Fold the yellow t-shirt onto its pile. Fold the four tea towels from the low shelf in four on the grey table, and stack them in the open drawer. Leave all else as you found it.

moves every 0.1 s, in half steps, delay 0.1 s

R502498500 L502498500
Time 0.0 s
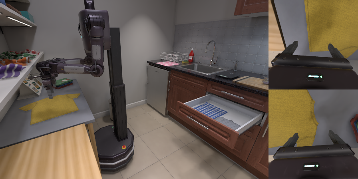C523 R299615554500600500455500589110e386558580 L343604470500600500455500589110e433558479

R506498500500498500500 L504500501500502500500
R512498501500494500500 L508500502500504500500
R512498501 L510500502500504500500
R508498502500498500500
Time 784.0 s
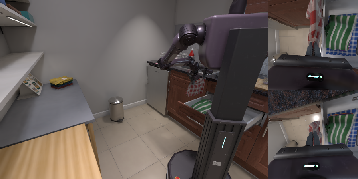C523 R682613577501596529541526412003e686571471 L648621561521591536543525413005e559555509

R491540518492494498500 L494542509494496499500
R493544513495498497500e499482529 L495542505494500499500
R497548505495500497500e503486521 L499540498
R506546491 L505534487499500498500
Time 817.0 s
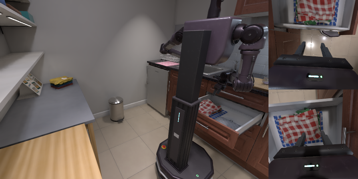C523 R699641538496596527589491546054e672578442 L656631582514595473411500454054e578536597

R510538502499500496500
R512542503500500494500
R512546503498500491500
R513546505498502491500
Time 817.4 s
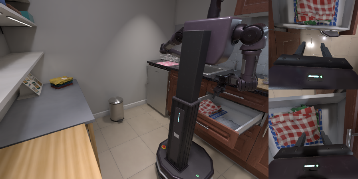C523 R701651539500597526588488546054e677577442 L656631582514595473411500454054e578536597

R514546503498502493500
R512544503498500493500
R510536502500500494500
R508526500499500496500
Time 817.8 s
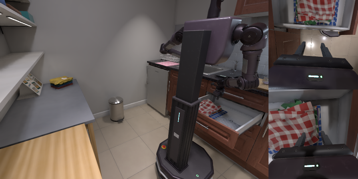C523 R704661540506597523588484546054e682576445 L656631582514595473411500454054e578536597

R504512499
hold
hold
hold
R499506498
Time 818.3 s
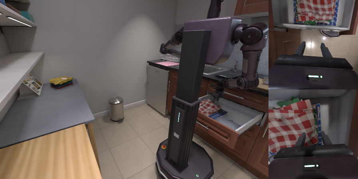C523 R705664541507597523587483546054e683575447 L656631582514595473411500454054e578536597

R499514498
R498516500498500500500
R500518500
R498520500
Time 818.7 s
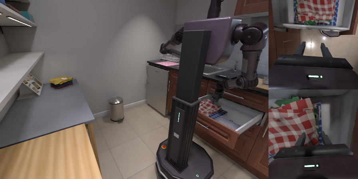C523 R705667541507597522587483546054e683575449 L656631582514595473411500454054e578536597

R499520498498500500500
R499520498
R500520500
R500520500498502500500
